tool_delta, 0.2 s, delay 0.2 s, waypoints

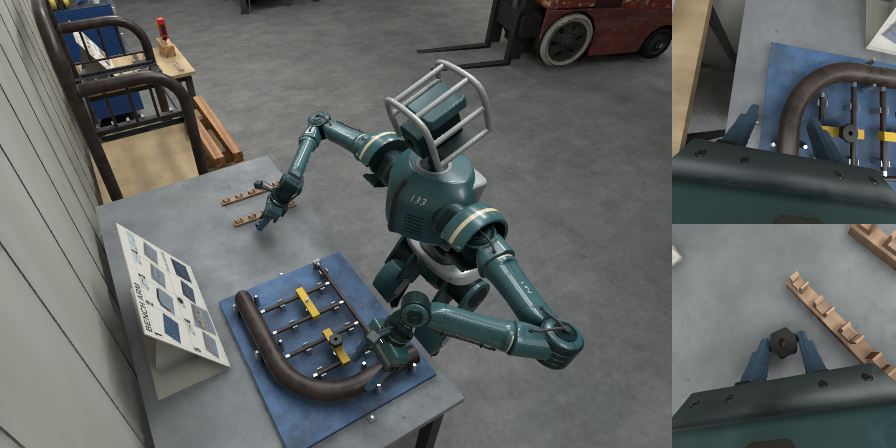R -278 1059 1193, -57 82 1, 1 0 100, 38. L 52 949 551, -51 83 -21, -40 -1 92, 68. Base. Camera 1100, -1 67 75, 100 1 0

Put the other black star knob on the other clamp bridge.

R515458443508501489490 L500500500500500500500 B500500499
